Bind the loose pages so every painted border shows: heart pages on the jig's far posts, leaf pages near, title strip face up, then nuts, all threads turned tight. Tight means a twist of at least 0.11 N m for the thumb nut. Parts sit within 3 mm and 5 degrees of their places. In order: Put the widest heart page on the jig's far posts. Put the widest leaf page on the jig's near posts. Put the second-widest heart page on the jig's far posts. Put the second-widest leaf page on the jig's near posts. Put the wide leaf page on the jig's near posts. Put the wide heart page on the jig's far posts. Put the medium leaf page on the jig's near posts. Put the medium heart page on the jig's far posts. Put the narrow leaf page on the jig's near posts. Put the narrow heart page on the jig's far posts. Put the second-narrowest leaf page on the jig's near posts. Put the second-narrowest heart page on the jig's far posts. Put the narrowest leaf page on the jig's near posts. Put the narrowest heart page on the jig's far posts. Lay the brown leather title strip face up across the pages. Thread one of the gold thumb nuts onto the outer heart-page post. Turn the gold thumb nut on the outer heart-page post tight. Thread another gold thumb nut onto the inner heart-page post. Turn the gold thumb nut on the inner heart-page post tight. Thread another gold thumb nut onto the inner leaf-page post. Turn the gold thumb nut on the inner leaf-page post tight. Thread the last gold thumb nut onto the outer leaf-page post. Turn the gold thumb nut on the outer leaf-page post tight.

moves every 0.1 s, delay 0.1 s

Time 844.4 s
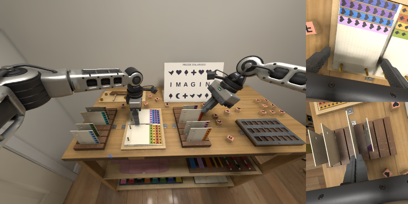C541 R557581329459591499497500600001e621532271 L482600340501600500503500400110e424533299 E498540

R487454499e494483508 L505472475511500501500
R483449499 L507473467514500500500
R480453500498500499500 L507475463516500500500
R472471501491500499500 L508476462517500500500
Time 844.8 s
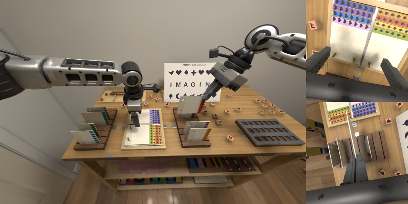C540 R551561329459591498497500600001e619526274 L485588329500598518503518402110e418523296 E498540

R463491501485501500500 L507477463516500501500
R460502501482501500500 L506480470516500501500
R461506501481500500500 L506482479516500500500
R462508503482500500500e461500530 L504484488516500500500
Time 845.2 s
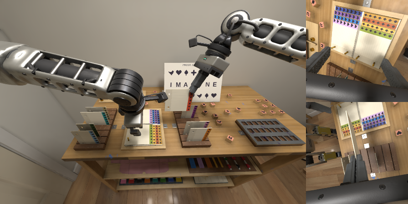C540 R535556329460589478497523597001e607522287 L488578314499590543502543410110e417515294 E498540

R463510504482500499500 L502486496517500501500
R464512504482500499500 L501488501517500501500e514488501
R464515503482500500500 L501489503516500501500
R460518498483500500500 L501491504513499500500
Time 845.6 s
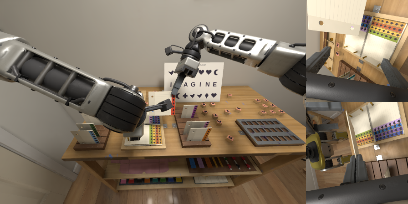C540 R519561331461580454498550587001e588523299 L489572313498576565502565424110e422509294 E498540

R457519492484500500500 L501494503509500500500
R464515490488500500500 L500497501505500500500
R474510491493501500500
R487505495497501500500
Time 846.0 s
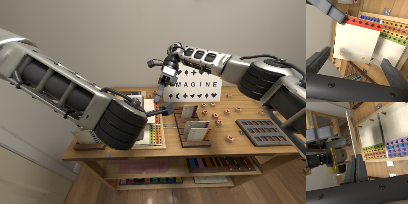C541 R503568327461568437498567574001e570531305 L489570314498568573502573432110e426507295 E498540

R496502499 L500500500
hold
hold
L500504504
L500508509
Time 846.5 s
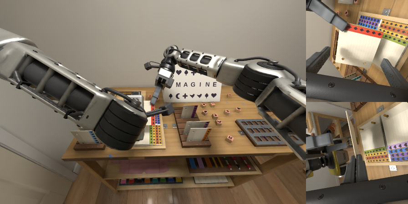C540 R500569327461567437498568573001e568532306 L489570314498568573502573432110e426507295 E498540

L500511513
L499513514
L499511512
L500507509
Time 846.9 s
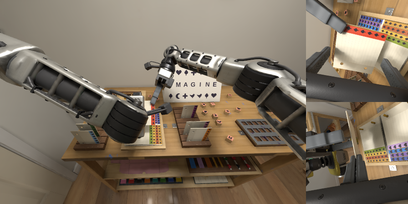C540 R500569327461567437498568573001e568532306 L489575319498568573502573432110e425511296 E498540

L500504505
L500501501499501500500
hold
L500500500500500500484
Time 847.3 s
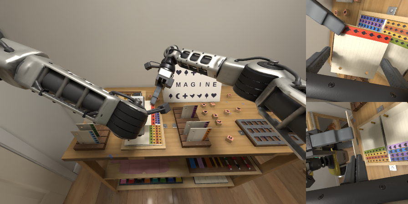C540 R501569327461567437498568573001e568532306 L489577321498568573502573432110e424512296 E498540

hold
hold
hold
R500500499500500500519
hold
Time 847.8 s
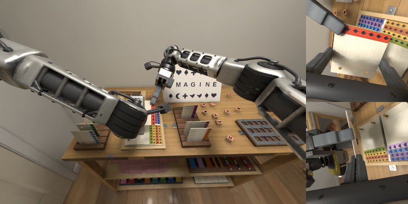C540 R501569327461567437498568573001e568532306 L489577321498569573502573431099e424512296 E498540

hold
hold
hold
R500500500
hold
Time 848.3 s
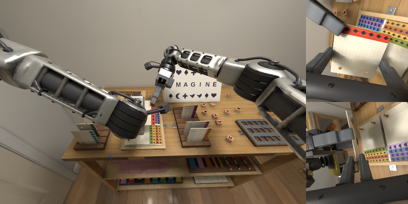C540 R501569327461567437498568573020e568532306 L489577321498569573502573431099e424512296 E498540

hold
R502499501
R510494506
R520488512
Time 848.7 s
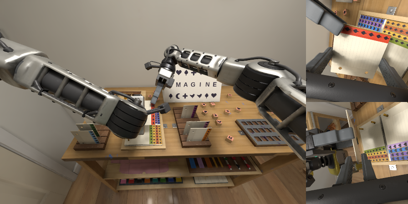C540 R501569327461567437498568573020e568532306 L489577321498569573502573431099e424512296 E498540

R528487513504499498500 L500504498495500500500
R531489509509498495500 L498509497490500500500
R525496501512497494500 L496512496485500500500
R518504495515497493540 L495515495482500500500
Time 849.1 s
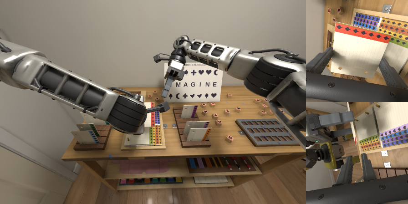C540 R513564332465574443500561579020e573528305 L488579320498576565502565424099e423513296 E498540

R514507492516497492540 L495516494481500499500e489503496
R513507491516497491540e521485491 L496515493481500499500e490505497
R512507491516497491540e519484490 L496514494481500499500e492509499
R512506491515496492539 L495515494481500499500
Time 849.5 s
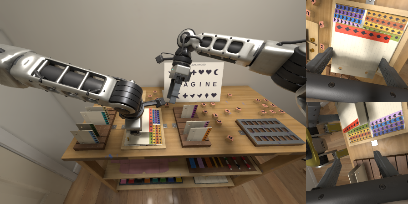C540 R519567328478590461502540592085e583522301 L486586318499591541502541409099e418515294 E498540

R512506492515496492500 L495514494481500500500
R512506492516497492500 L496514493481500500500
R512505492516497492500 L496516493482500500500
R512505492515497493500 L496516494483500499500
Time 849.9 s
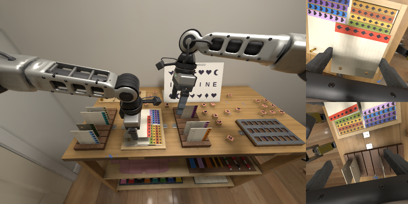C540 R525570324491598484500517599110e591517297 L484592315500599513503513401099e415520295 E498540

R510504493512497494500 L497514497490500499500
R507502495508498495500 L499511499497500500500
R503501498504499497500 L500506500
hold
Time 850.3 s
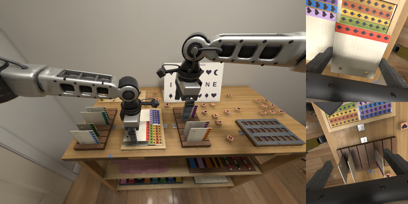C540 R529571322500600500497500600110e595514294 L483598314500600500502500400099e415525295 E498540

R500500500500500500500
L500500500
hold
L500502500
L500503500
L500506499
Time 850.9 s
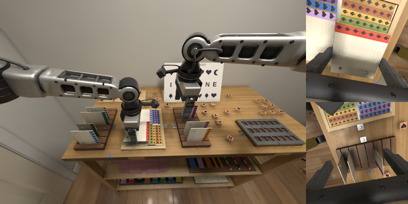C540 R529571322500600500497500600110e595514293 L483599314500600500502500400099e415526295 E498540

L500509500
L499510500
L499509500499499501511
L500506500
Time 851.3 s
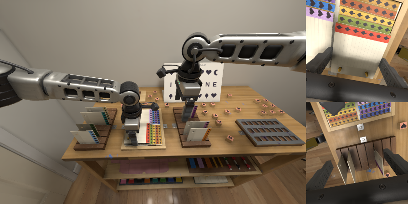C540 R529571322500600500497500600110e595514293 L483602313500600500503500400100e416528296 E498540

L501502500500500500500
hold
L500499500
L500489500e499491499
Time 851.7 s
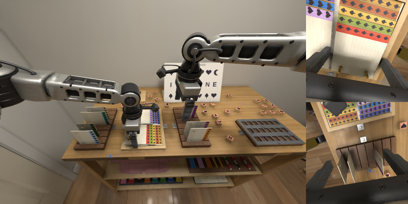C540 R529571322500600500497500600110e595514294 L483603314500600500503500400110e416528296 E498540

L499475500e496484497
L494462500e490478493
L487453500500500500460
L480452501500500498460
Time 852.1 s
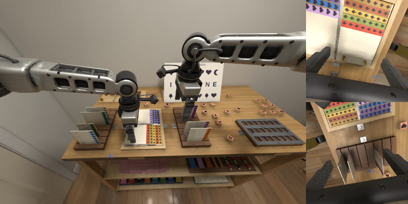C540 R529571322500600500497500600110e595514293 L481591314500600500503500400110e414522295 E498540

L473458503500500496460
L463473508500500493460
L455487512500500490460
L451496514500500487484e457512462
